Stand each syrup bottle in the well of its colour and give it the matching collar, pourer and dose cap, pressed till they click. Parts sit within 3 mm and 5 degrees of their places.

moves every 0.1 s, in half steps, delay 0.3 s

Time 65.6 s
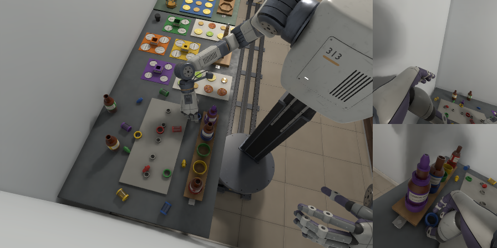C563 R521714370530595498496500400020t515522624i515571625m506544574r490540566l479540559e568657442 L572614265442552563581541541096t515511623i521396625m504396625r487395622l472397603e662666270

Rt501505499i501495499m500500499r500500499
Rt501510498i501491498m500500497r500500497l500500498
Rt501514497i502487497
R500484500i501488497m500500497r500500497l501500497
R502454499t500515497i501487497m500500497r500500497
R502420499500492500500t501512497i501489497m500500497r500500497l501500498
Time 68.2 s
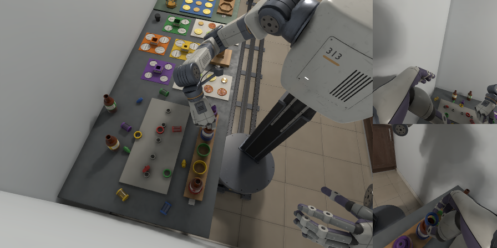C563 R530680344530595510530501404017t515524625i515568625m507544565r490542558l478541553e538658432 L572614265442552563581541541096t515511623i521396625m504396625r487395622l472397603e662666270

hold
hold
hold
R498512501
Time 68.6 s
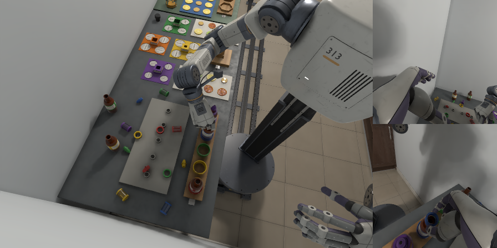C563 R530683345529595511530502404017t515524625i515568625m507544565r490542558l478541553e539658432 L572614265442552563581541541096t515511623i521396625m504396625r487395622l472397603e662666270

R497526500
R500530500
R500528500t500505499i500495499
R502518499t500502500i500498500
R500512500t500499500i500501500
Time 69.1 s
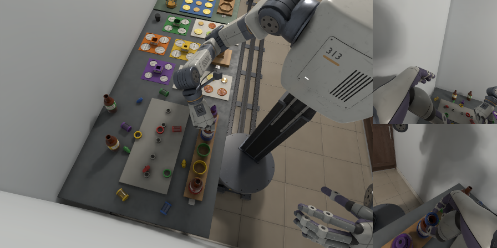C563 R530686345529595511530502405017t515524625i515568625m507544565r490542558l478541553e540659433 L572614265442552563581541541096t515511623i521396625m504396625r487395622l472397603e662666270

R500504500t500497500i500503500
Rt500495500i500505500
Rt500494500i500507500m500500504r500500502l501499502
Rt500496500m500500506l501498503
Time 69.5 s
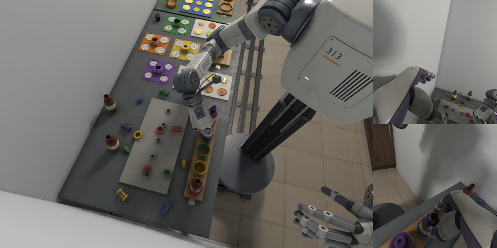C563 R530690344529595511530502405019t515523625i515568625m507544565r490542558l478541553e541659433 L572614265442552563581541541096t515511623i521396625m504396625r487395622l472397603e662666270

Rm500500506r500497504l500499502
Rm500500505r500498504l500500502
R497486500t501500500r500499505l500500502
R493462498
